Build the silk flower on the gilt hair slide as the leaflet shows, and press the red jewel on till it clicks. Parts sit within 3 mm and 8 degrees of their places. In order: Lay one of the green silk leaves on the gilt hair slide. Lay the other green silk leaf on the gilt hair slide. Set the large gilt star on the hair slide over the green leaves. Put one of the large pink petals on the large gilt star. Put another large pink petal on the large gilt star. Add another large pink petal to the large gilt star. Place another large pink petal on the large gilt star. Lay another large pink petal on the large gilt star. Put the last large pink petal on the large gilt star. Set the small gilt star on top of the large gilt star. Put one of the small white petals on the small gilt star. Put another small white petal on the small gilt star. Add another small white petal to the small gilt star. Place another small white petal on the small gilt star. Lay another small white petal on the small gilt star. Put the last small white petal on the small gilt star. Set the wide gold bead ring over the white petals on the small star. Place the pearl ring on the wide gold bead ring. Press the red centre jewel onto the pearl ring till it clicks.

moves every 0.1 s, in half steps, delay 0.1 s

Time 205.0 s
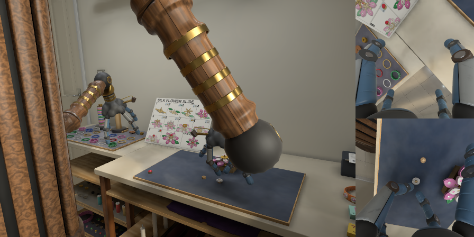C512 R540598470500600500588499548014t500483679i646500657m500517679r354500657e537538366 L422579566518594529584500445195t500610679i610500679m500390679r390500679e380555455

hold
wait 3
R505484496500498500500
R516472491500494500500
R544476480500486500500
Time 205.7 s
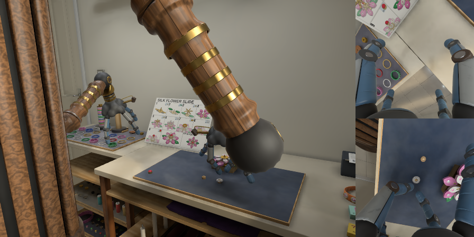C512 R542595469500600500587500550014t500483679i646500657m500517679r354500657e538536365 L422579566518594529584500445195t500610679i610500679m500390679r390500679e380555455

R572486469500478500500
R588494461501474502500
R592500460501472502500
R587508462500474500500e543458472
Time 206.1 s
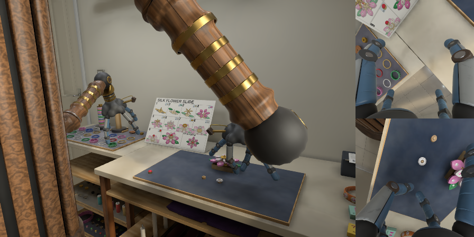C512 R558594463500600500577500564014t500483679i646500657m500517679r354500657e545531360 L422579566519594529584500445195t500610679i610500679m500390679r390500679e380555455

R578518467499476498500
R552526477500482500500
R524528488500490500500
R507518496
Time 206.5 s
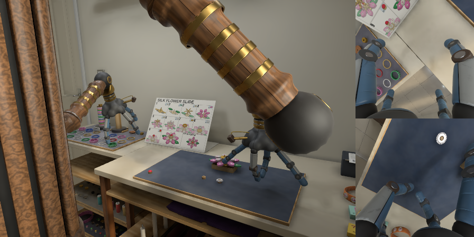C512 R573600456499600500565501576014t500483679i646500657m500517679r354500657e552524354 L422579566518594529584500445195t500610679i610500679m500390679r390500679e380555455

hold
hold
hold
hold
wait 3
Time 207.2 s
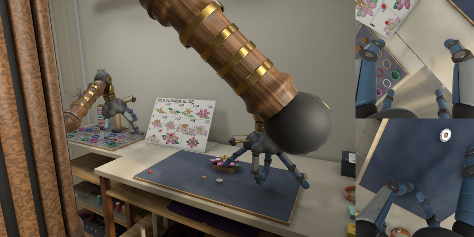C512 R573600456500600500565500576014t500483679i646500657m500517679r354500657e552524354 L422579566518594529584500445195t500610679i610500679m500390679r390500679e380555455

hold
R490484501
R479472507
R452474520500504500500
R424484532500506500500
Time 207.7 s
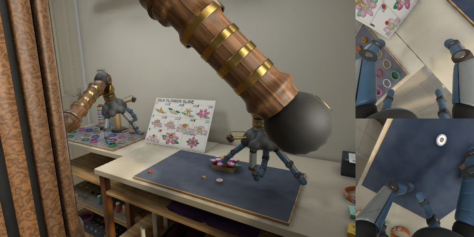C512 R570597457500600500566500576014t500483679i646500657m500517679r354500657e552524354 L422579566518594529584500445195t500610679i610500679m500390679r390500679e380555455

R410492539500508500500e482524535
R406498540500508500500
R408502540500506500500
R415504535500506500500
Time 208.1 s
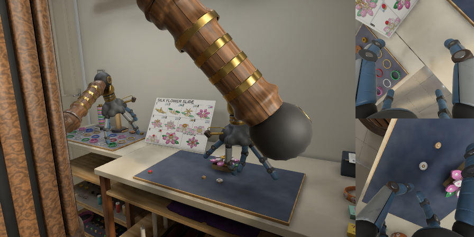C512 R548596467500600500570500571014t500483679i646500657m500517679r354500657e546531363 L422579566518594529584500446195t500610679i610500679m500390679r390500679e380554455

R435508527500504500500
R459512515500502500500
R481510506
hold
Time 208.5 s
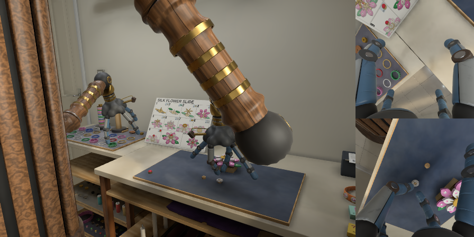C512 R538598472500600500572500570014t500483679i646500657m500517679r354500657e542534368 L422579566518594529584500445195t500610679i610500679m500390679r390500679e380554455

hold
hold
R497498499
hold
hold
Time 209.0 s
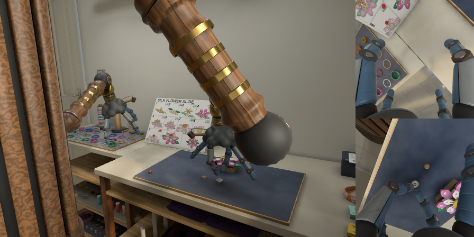C512 R538598472500600500572500570014t500483679i646500657m500517679r354500657e542534368 L422579566518594529584500445195t500610679i610500679m500390679r390500679e380554455

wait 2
R498514501
R498528501
R497528499
R497520499
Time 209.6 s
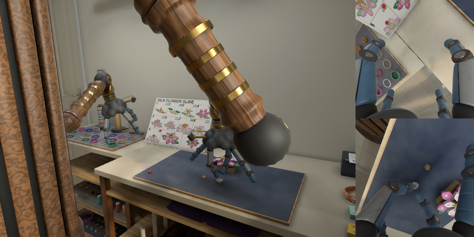C512 R538601472500600500572500570014t500483679i646500657m500517679r354500657e541535368 L422579566518594529584500445195t500610679i610500679m500390679r390500679e380554455

R497512499
R499506498
R499502498
hold
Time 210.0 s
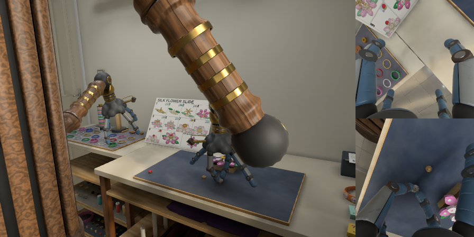C512 R538605472500600500572500570014t500483679i646500657m500517679r354500657e540535368 L422579566518594529584500445195t500610679i610500679m500390679r390500679e380554455

hold
Rt500503500m500497500
Rt500505500m500495500
Rt500505500m500495500
Rt500506500m500494500
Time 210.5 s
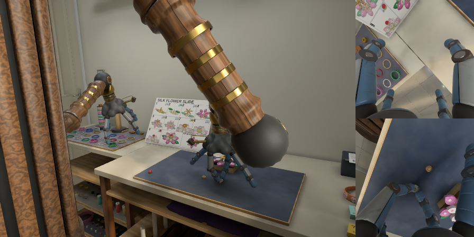C512 R538605472500600500572500570007t500487679i646500657m500514679r354500657e540535367 L422579566518594529584500445195t500610679i610500679m500390679r390500679e380554455

Rt500505500m500494500
Rt500503498i498500501m500495497r501500501
Rt500504496i493500506m500493495r507500506
Ri492500506
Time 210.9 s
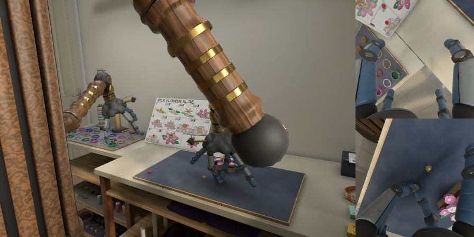C512 R538605472500600500572500570006t500488680i645500658m500513680r354500658e540535367 L422579566518594529584500445195t500610679i610500679m500390679r390500679e380554455

Ri493500506r508500506
Ri492500506r508500506
Ri493500505r508500506
R497496499i492500505r508500505
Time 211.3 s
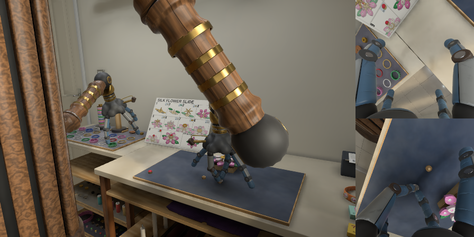C512 R538605472500600500572500570006t500487679i634500667m501513679r365500666e540535367 L422579566518594529584500445195t500610679i610500679m500390679r390500679e380554455

R498478501i492500505r507500504e510494505
R501456504500502500500e516492510
R505432517500504500500r503500502e517490526
R510420539e522488550
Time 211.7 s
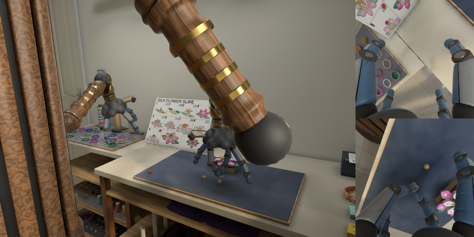C512 R539596474500600500573500568005t500488679i627500671m501513679r372500671e543534370 L422579566518594529584500445195t500610679i610500679m500390679r390500679e380554455

R519436565500504500500e528484575
R527462586500506500500e530480593
R530484595500506500500e527474598
R530496595e523470593
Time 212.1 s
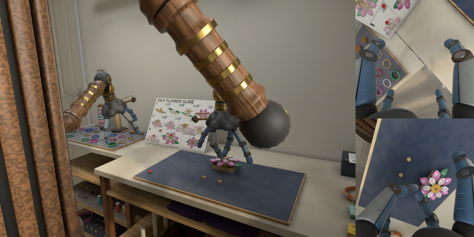C512 R543586489499600500575501566005t500488679i627500671m501513679r373500672e548531383 L422579566518594529584500446195t500610679i610500679m500390679r390500679e380555455

R524504576501504497500e515476573
R514508550e507486548
R508506525504502499500e503494522
hold
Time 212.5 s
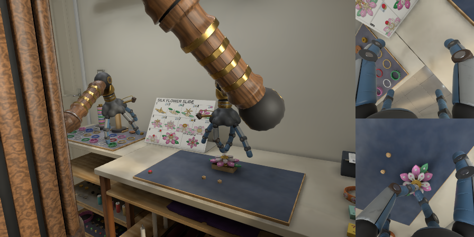C512 R548588504500600499577501564005t500488679i627500671m501513679r373500672e551526400 L422579566518594529584500445195t500610679i610500679m500390679r390500679e380555455

hold
hold
hold
hold
hold
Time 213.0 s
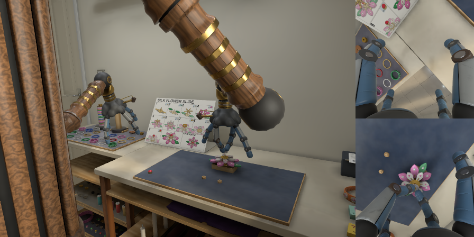C512 R548588504500600500577500564005t500488679i627500671m501513679r373500672e551526400 L422579566518594529584500445195t500610679i610500679m500390679r390500679e380555455

R497498499
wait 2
R500502500
R502506499
R500508500
R499508498
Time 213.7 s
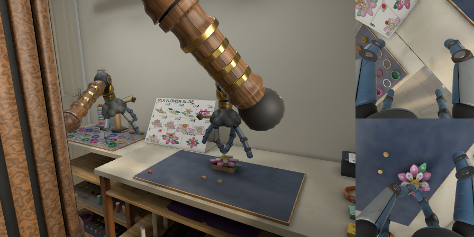C512 R549589504500600500577500564005t500488679i627500671m501513679r373500672e551526400 L422579566518594529584500445195t500610679i610500679m500390679r390500679e380555455

R499508498
R499508498
R497508499
R497506499
